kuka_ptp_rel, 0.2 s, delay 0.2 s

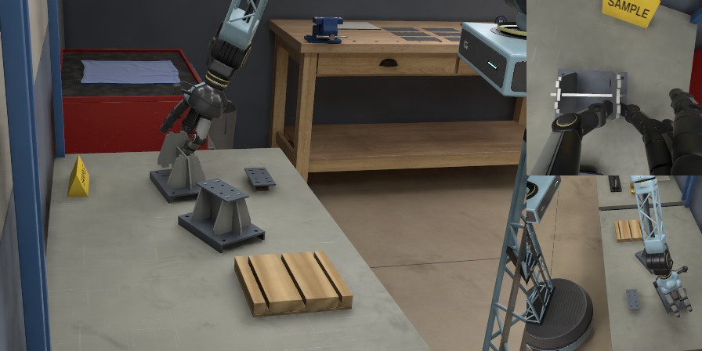R joints 1 67 -26 94 -83 -30 148, 812 -215 98, 39 5 -92, 38 -92 11, 0, tips 0 -12 174, 30 100 175, 0 8 177, -30 100 175. Torso joints 782. Camera 634 1541 722, -1 -93 -37, -100 -1 5

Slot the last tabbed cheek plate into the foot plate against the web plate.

PTP_REL {A1 0.10, A2 0.84, A3 0.48, A4 -0.28, A5 1.67, A6 0.90, A7 0.04}
